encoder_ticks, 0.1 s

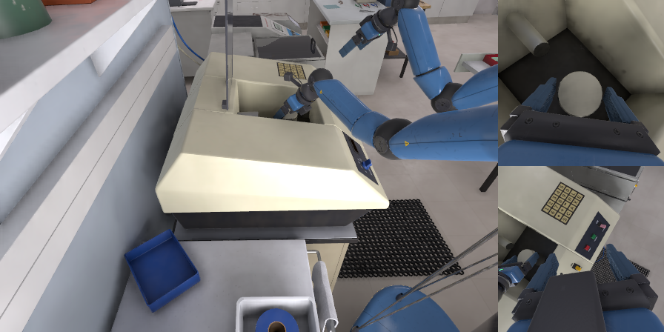R joints 6 37 106 0 -103 0, 691 -279 1288, 64 -6 -77, -10 -99 0, 94. L joints -22 45 54 -11 -63 -162, 775 -23 1099, 61 -6 -79, -11 -99 0, 90. Torso joints 830. Camera 191 719 1672, 55 -50 -66, -70 -71 -4
2116,2474,3249,2050,876,2047,94,1798,2562,2658,1923,1335,201,90,830

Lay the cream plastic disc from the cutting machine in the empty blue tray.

2116,2475,3248,2050,877,2047,94,1798,2558,2650,1919,1350,205,50,830
